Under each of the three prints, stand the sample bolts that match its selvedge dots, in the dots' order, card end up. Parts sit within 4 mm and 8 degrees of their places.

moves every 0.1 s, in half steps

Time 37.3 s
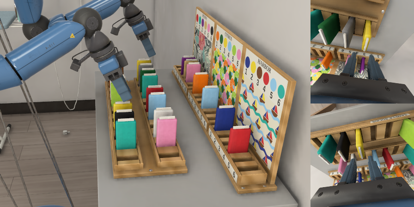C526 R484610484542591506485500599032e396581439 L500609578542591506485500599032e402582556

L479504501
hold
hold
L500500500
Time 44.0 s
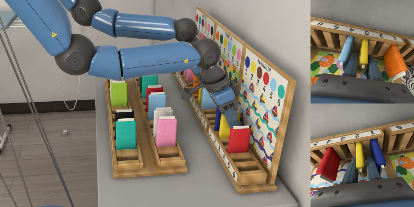C526 R558624471542591506485500599026e455570455 L550624526541591506485500599026e448563540

R448454492 L449454493
R435444489 L436444490
R425444489 L423444490
R416452487502500501506 L414452493500498500506
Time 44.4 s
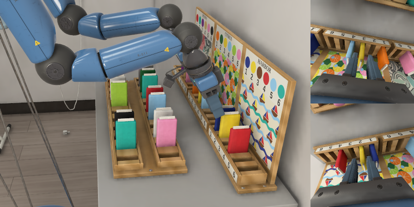C526 R545612469542590506485500599026e443576453 L536612524542591506485500599026e435571542

R410466484 L407466495
R404480482499500502500 L403480497
R401492483 L399492499
R401500483 L398500500
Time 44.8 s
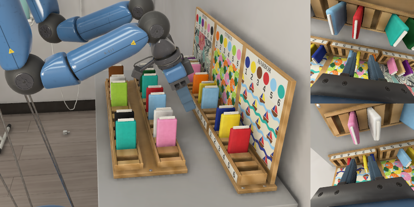C526 R524607465542591506485500599032e425581450 L514607523542590506484500599032e418578545

R400502481 L398504503
R403504481 L399506501
R408506483 L406508499
R417508485 L413508500
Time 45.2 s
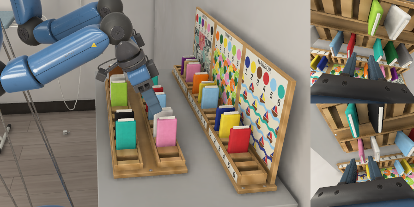C526 R502608461542591506485500599032e404582446 L492608523542590506484500599032e399582551

R432508489 L429508499
R446508490 L447508499
R465506493 L464508500
R480504497 L478506498
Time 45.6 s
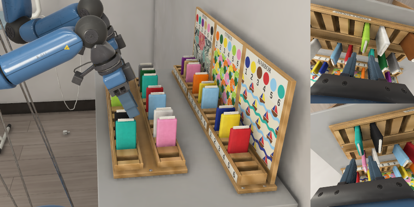C526 R490609459542591506485500599032e390580444 L479609523542591507484500599032e389582556

R488504498 L490502500
hold
L500500500
hold
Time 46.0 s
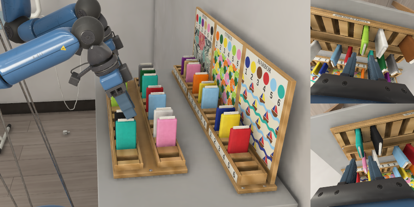C526 R488610459541591506485500599032e388580444 L478610523542591507484500599032e388582556

R500504500 L500504500
R500524500 L500524500
R500546500 L500546500500502500500
R500556500 L500556500
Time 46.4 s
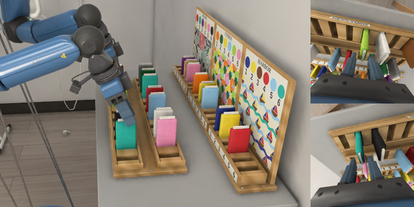C526 R488617459541591506485500599032e387580444 L478617523542591506485500599032e387582557

R500554500 L500556500
R500540500 L499540502
R498524499 L497524500
L498510499
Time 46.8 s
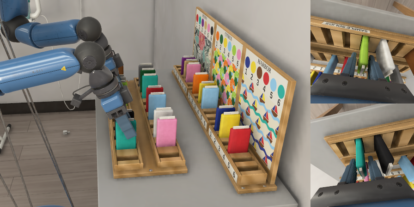C526 R488625459541591506485500599032e385579444 L478625523542591506485500599032e385582558

hold
R500500500
R500500500500500500467 L500500500500500500467
hold
hold
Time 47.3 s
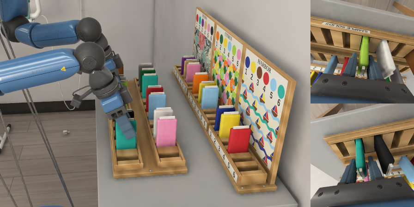C526 R488625459541591506485500599029e385579444 L478625523542591506485500599022e385582558

hold
L500498500
hold
R500490500 L502488501
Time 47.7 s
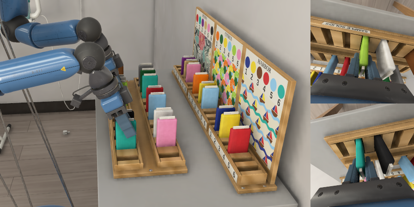C526 R488624459541591506485500599019e385579444 L478625523542591506485500599020e385582558

R500472500 L503472500
R500448500 L512450502
R500428500 L525432504
R519428492 L543424507
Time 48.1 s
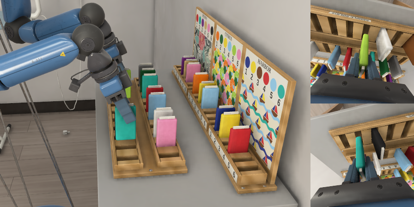C526 R488612458542591506485500599019e387580444 L482612523542591506485500599020e388582556

R553446476 L562426509
R580470461 L576432507
R590488454 L587440500
R591498453 L590450487
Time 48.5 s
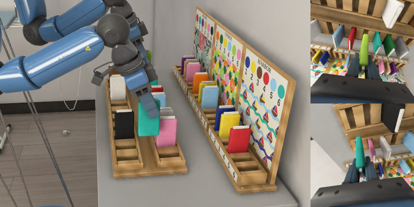C526 R506606450541591507485500599019e405582447 L500598524542591506485500599020e406581548

R590500454 L591464470
R589498453 L589478456
R589496453 L585490445
R590498454 L585500442
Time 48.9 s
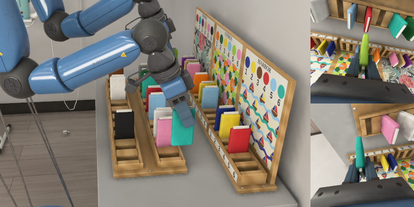C526 R526606440541591507485500599019e426581445 L520594514541591507485500599020e426575540

R592500456 L587506442
R592502461 L590516451
R596504469 L592530468
R596506482 L585544486
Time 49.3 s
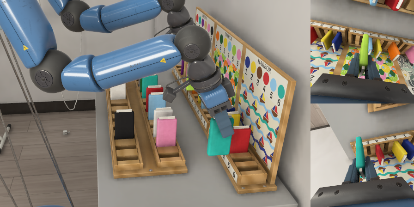C526 R548607432541591507485500599019e445575441 L540599505541591507485499599019e442564532

R592510497 L577554500
R581518508 L563558507
R562526511 L545554508
R540528511 L527546504
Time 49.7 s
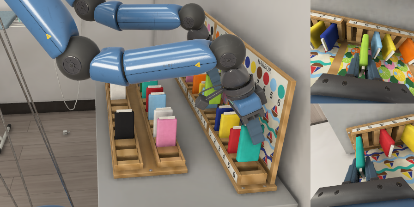C526 R564612432541591506485500599019e461566440 L553611506541591507485500599019e453555531

R518526507 L512536502
R503518502 L502522501
hold
hold
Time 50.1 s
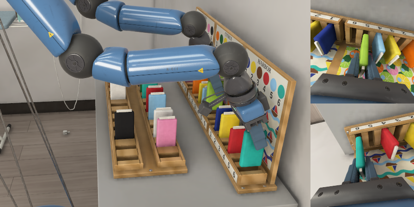C526 R566615433541591506485500599019e462565440 L554615507542591506485500599019e455553530

R499500502
hold
hold
R500514500 L500516500
R500530500 L500532500
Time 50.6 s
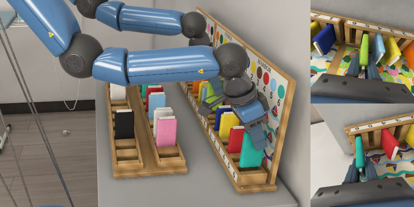C526 R566617433541591506485500599019e462565440 L554617507542591506485500599019e455553530

R500538500 L500538500
R499540502 L500540500
R499528502 L500528500
R500512500500498500510 L498512499500500500510
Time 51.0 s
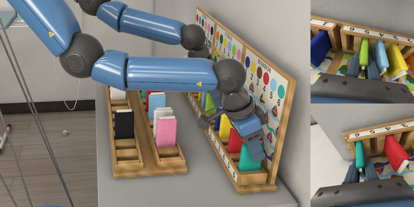C526 R566625433541591506485500599019e462565440 L554625507542591506485500599019e457551530

R498502499500498500507 L497502500500500500507
hold
L500500500
hold
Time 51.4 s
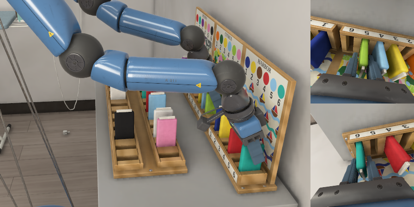C526 R566625433541591507484500599026e463565440 L554625507542591506485500599026e457551530

hold
R497496500 L497498500
R486482499 L490490500
R473468496 L480480497
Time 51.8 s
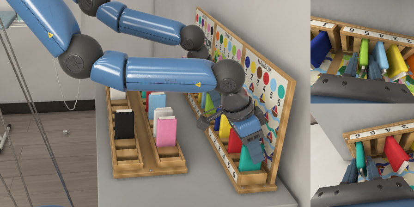C526 R564624433541591507484500599026e461566440 L553624507542591506485500599026e456552530

R457450493 L468470495
R445438492 L459464493
R437436493 L455460492
R430438498500500500506 L455460492500500500506
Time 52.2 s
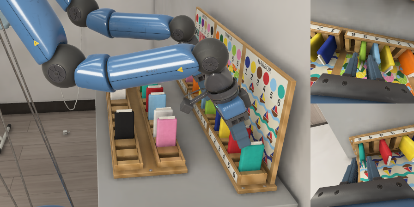C526 R553611431542591507484500599026e451572440 L545617505542591506485500599026e446561532

R422448504 L453460491
R416462509 L454462487
R409476517 L454464481
R407488523 L455466477
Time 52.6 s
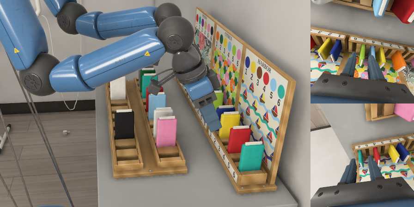C526 R534602433542591507484500599032e437578442 L535608502542591506485500599032e439567532

R408494526 L454470471
R408496529 L455474467
R408498529 L455480464
R408498526 L455484464
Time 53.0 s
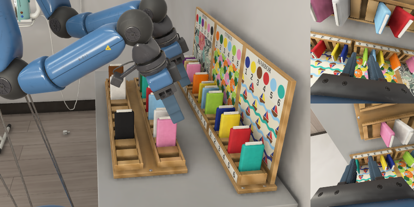C526 R514601439542591506484500599032e418582446 L525602495542591506485500599032e433569530

R412498524 L454490468
R420498520 L454492474
R435500514 L462496480
R450500511 L471500485
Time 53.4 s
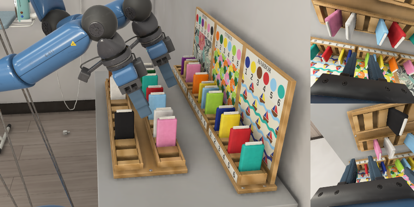C526 R496600443542591506484500599032e400582448 L515600489542591506485500599032e428572529

R465500508 L480500489
R479502504 L488500493
R489502501 L494500498
R497500500
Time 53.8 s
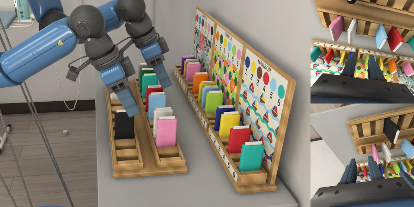C526 R490600444542591507484500599032e394581449 L512600487542591506485500599032e426572529

hold
hold
B500501500
L500500500 B500509500
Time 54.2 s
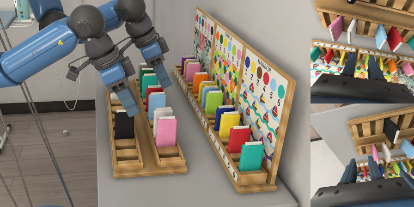C526 R491600445541591507484500599032e395581449 L512600487542591506485500599032e426572529

B500522500
B500535500
B501543500
B501546500
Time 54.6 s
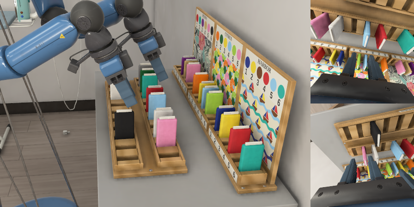C526 R488600461542591507484500599032e393581463 L509600503542591506485500599032e424572542

B500541501
B500530500
B500515500
hold
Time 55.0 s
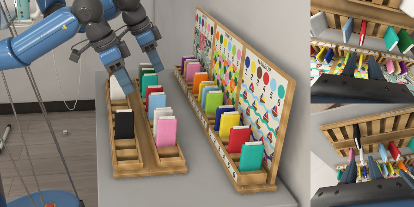C526 R486600474542591506484501599032e391581477 L507600516542591506485501599032e422572556

hold
hold
hold
hold
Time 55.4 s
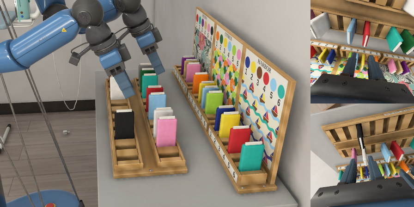C526 R487600471541591507484500599032e391581476 L508600514542591506485500599032e422572556

hold
hold
hold
hold
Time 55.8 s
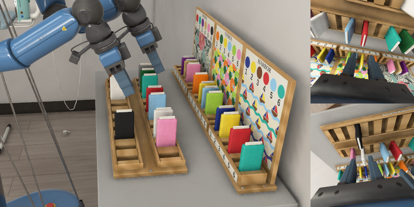C526 R487600472542591507484500599032e391581476 L507600514542591506485500599032e422572556

R500506497 L500506497
R497536500 L500536500
R497566500 L499566502
R497574500 L497574500
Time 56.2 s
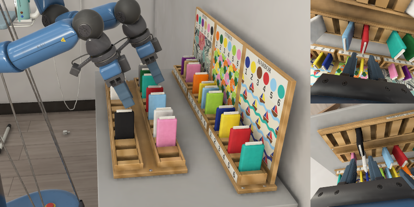C526 R486610471541591507484500599032e387581477 L507611514541591506485500599032e421573557

R498568499 L500568497
R498560499 L500558497
R500550500 L500548500
R500534500 L500534500
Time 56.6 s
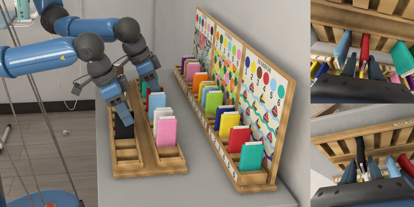C526 R486623471541591507484500599032e384580477 L507623514541591507485500599032e419574558

R499520502 L500520500
R499508502 L499510502
hold
hold
